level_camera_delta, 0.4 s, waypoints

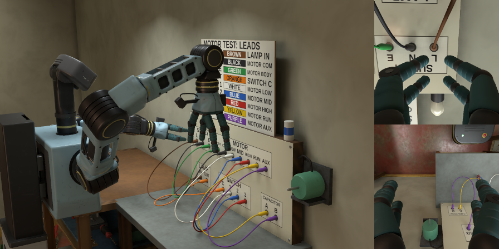R 46 307 1248, 0 100 0, -47 0 88, 112, tips 19 -66 131, 19 66 131, -19 66 131, -19 -66 131. L -35 438 1925, 85 28 45, -47 0 88, 22, tips 19 19 131, 19 -19 131, -19 -19 131, -19 19 131. Base. Camera 691, -1 20 98, 100 3 0

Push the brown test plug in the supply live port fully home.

R500500500i500500500m500500500r500500500 L416465537488480519548t500524500i500476500m500476500r500524500 B500500500
